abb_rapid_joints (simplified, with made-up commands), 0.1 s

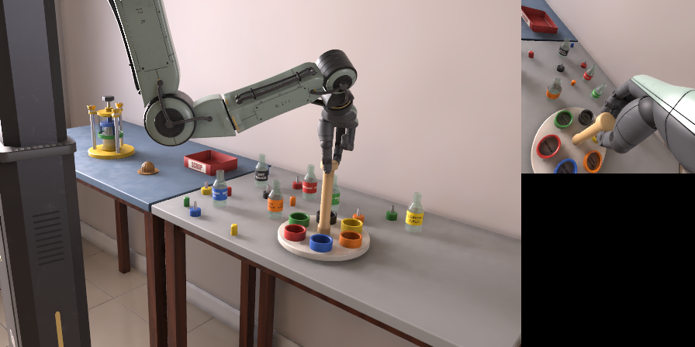R joints 29 6 107 33 -94 -56, 526 -111 207, 0 0 -100, 82 57 0, 33, tips 18 29 148, 31 81 150, 8 81 149, -13 49 74. Torso joints 825. Base. Camera -277 -937 561, 56 77 -32, 82 -58 4
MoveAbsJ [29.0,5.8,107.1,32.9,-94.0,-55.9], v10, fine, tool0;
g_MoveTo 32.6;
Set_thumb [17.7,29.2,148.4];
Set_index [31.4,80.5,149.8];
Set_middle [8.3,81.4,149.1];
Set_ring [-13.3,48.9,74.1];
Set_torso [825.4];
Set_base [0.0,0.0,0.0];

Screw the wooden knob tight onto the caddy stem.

MoveAbsJ [26.2,0.8,113.1,24.1,-85.3,-37.9], v400, fine, tool0;
g_MoveTo 17.7;
Set_thumb [21.7,42.2,146.4];
Set_index [29.4,73.5,148.8];
Set_middle [8.3,76.4,148.1];
Set_ring [-13.3,49.9,71.1];
